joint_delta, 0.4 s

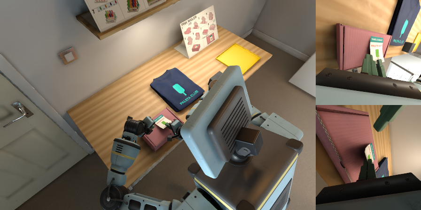R joints 114 12 -102 123 31 -101 20, 478 0 125, 80 1 -60, 60 0 80, 0. L joints 101 40 -68 103 94 -72 58, 521 85 153, 5 -56 -82, -3 -83 56, 0. Torso joints 394. Base. Camera 160 355 1090, 41 -35 -84, -66 -75 0

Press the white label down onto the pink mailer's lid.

R477482441505428482545499 L503386454418419512531501 B500500500
